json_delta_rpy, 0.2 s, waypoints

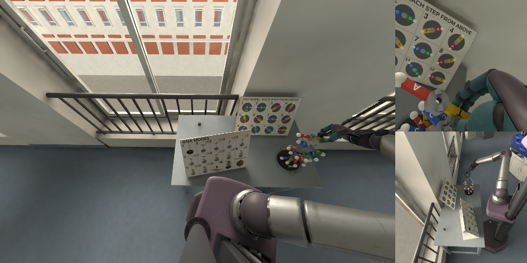R 519 -302 325, -1 6 -100, 99 10 0, 10, tips 15 35 124, 23 60 125, 6 60 125, -10 42 56, -22 42 51. Base. Camera 4 175 922, 48 18 -86, 36 -93 0

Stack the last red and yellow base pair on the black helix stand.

{"arm": {"position": {"x": 11.2, "y": -39.2, "z": 15.0}, "rotation": {"roll": 0.2, "pitch": -0.4, "yaw": 10.0}, "grip": 0.00, "thumb": {"thumb_x": 0.9, "thumb_y": 10.4, "thumb_z": -3.0}, "index": {"index_x": -0.8, "index_y": -5.4, "index_z": -1.7}, "middle": {"middle_x": -0.9, "middle_y": -5.3, "middle_z": -2.7}, "ring": {"ring_x": -0.2, "ring_y": 0.2, "ring_z": -0.1}, "little": {"little_x": 0.7, "little_y": -0.8, "little_z": 0.4}}}
